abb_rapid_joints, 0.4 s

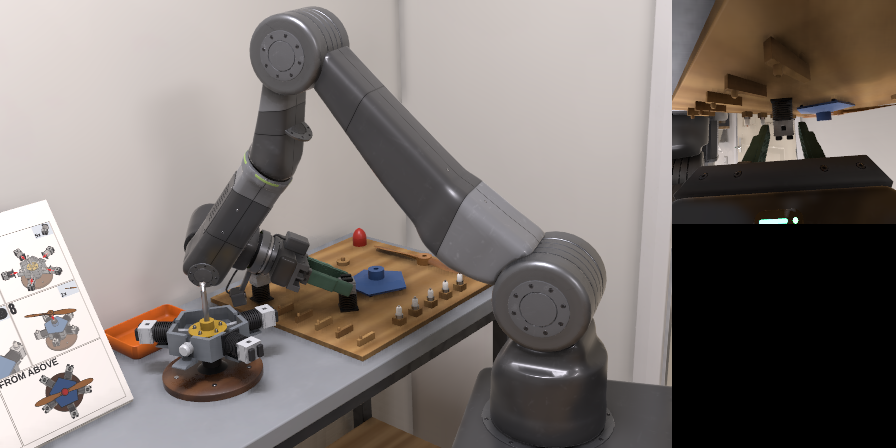R joints 7 55 87 -30 95 -21, 408 -213 876, -79 -40 -47, 45 -89 0, 40. Torso joints 405. Base. Camera -26 988 1424, 32 -89 -33, -94 -32 -6
MoveAbsJ [7.2,54.8,86.6,-29.9,95.2,-20.6], vmax, fine, tool0;
g_MoveTo 40.3;
Set_torso [405.0];
Set_base [0.0,0.0,0.0];

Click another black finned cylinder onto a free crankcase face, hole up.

MoveAbsJ [7.4,54.9,87.1,-30.1,94.6,-20.5], vmax, fine, tool0;
g_MoveTo 0.3;
Set_base [-0.1,0.1,0.0];
